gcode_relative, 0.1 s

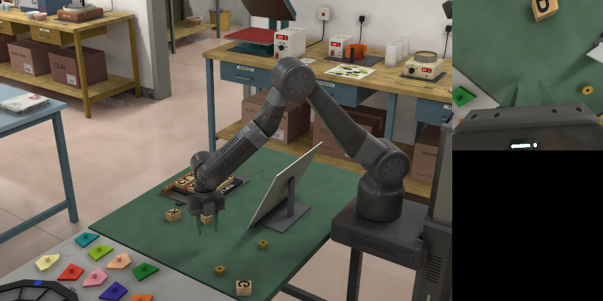R 467 389 73, 1 0 -100, -58 -82 0, 42. Base. Camera -430 1477 1024, 54 -72 -43, -81 -59 -2

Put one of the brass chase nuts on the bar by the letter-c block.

G91 G1 X-22.9 Y16.3 Z-0.2 A-0.2 B-0.2 C3.6 S41.8
